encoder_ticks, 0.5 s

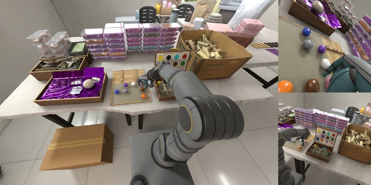R joints 12 -4 8 119 39 45 -71, 438 65 55, 0 0 -100, 72 70 0, 25, tips 12 13 104, 12 65 106, 6 36 62. Torso joints 309. Base. Camera 15 148 525, 62 -9 -78, -14 -99 0
2184,2004,2142,3401,2497,2565,1237,25,12,13,104,12,65,106,6,36,62,309,0,0,2048

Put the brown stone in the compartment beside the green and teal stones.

2182,2017,2141,3415,2515,2543,1211,24,12,15,104,12,63,106,6,37,61,309,0,0,2048
